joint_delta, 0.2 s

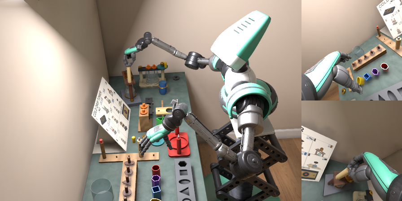R joints 64 50 -20 82 42 -83 23, 633 -439 306, 15 0 -99, 94 -31 14, 0, tips 15 42 122, 25 59 125, 6 50 123, -10 43 56, -22 42 51. L joints 36 68 4 117 68 -94 24, 467 374 309, 0 0 -100, -100 0 0, 96, tips 15 12 123, 21 -106 124, 4 -106 125, -12 -107 122, -28 -104 102. Torso joints 230. Base. Camera 420 1413 1226, 4 -84 -54, -100 0 -8

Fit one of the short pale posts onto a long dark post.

R508495498486499500492500t502512495i497489496m500497498r500500500l501500501 L523499478496498497503500 T499 B500500500
